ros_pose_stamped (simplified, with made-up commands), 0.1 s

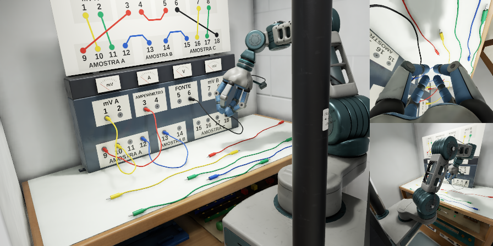R 503 -125 161, 18 45 -87, -43 83 34, 20, tips 0 -19 157, 19 0 158, 0 19 157, -20 0 158. Base. Camera -341 549 441, 83 -49 -28, -53 -84 -10
pose: {position: {x: 0.5032, y: -0.1245, z: 0.1611}, orientation: {x: -0.196, y: 0.947, z: 0.210, w: 0.141}}
gripper: {position: 0.0195}
thumb: {thumb_x: 0.0000, thumb_y: -0.0191, thumb_z: 0.1573}
index: {index_x: 0.0192, index_y: 0.0000, index_z: 0.1577}
middle: {middle_x: 0.0000, middle_y: 0.0194, middle_z: 0.1575}
ring: {ring_x: -0.0197, ring_y: 0.0000, ring_z: 0.1577}
base: {forward: 0.0000, left: 0.0000, turn_left: 0.000}

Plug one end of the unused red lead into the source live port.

pose: {position: {x: 0.4888, y: -0.0901, z: 0.1444}, orientation: {x: -0.274, y: 0.929, z: 0.219, w: 0.119}}
gripper: {position: 0.0191}
thumb: {thumb_x: 0.0000, thumb_y: -0.0189, thumb_z: 0.1572}
index: {index_x: 0.0191, index_y: 0.0000, index_z: 0.1577}
middle: {middle_x: 0.0000, middle_y: 0.0194, middle_z: 0.1578}
ring: {ring_x: -0.0201, ring_y: 0.0000, ring_z: 0.1579}
base: {forward: 0.0001, left: 0.0000, turn_left: 0.000}
